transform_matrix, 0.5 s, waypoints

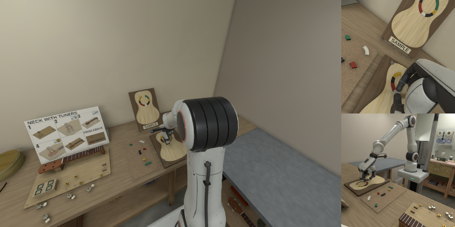R 576 -107 46, -15 -3 -99, 98 -14 -15, 0, tips 24 51 155, 26 80 157, 9 64 89, -14 61 80, -31 59 72. Base. Camera 21 118 726, 74 -35 -58, -43 -90 0
matrix: 0.138 0.979 -0.151 0.576 0.989 -0.144 -0.028 -0.107 -0.049 -0.145 -0.988 0.046; gripper: 0.000; thumb: 0.024 0.051 0.155; index: 0.026 0.080 0.157; middle: 0.009 0.064 0.089; ring: -0.014 0.061 0.080; little: -0.031 0.059 0.072
base: 0.000 0.000 0.000

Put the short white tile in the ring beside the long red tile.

matrix: -0.173 0.971 -0.167 0.581 0.985 0.169 -0.033 -0.135 -0.004 -0.171 -0.985 0.038; thumb: 0.025 0.060 0.151; index: 0.027 0.072 0.153; ring: -0.015 0.060 0.080; little: -0.030 0.059 0.073
